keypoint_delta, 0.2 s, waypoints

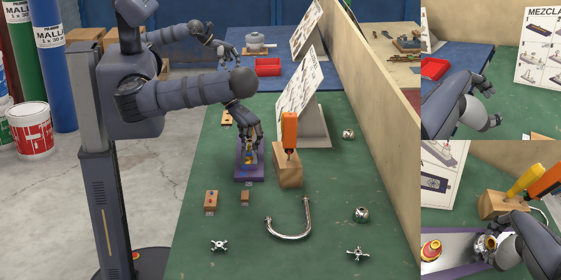R 94 775 1588, 0 100 0, 78 0 -62, 30, tips 9 25 123, 25 68 125, 5 71 125, -10 43 56, -22 42 51. L 52 665 2103, 25 87 -43, -86 0 -51, 38, tips 15 -21 124, 23 -74 125, 6 -73 126, -10 -41 66, -21 -39 60. Base. Camera 838, -2 43 90, 100 6 0

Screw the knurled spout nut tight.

R499500498511500492490500508t500502500i500499500m500499500r500499500l501500500 L500499499t501500500r500500499l501500499 B500500500
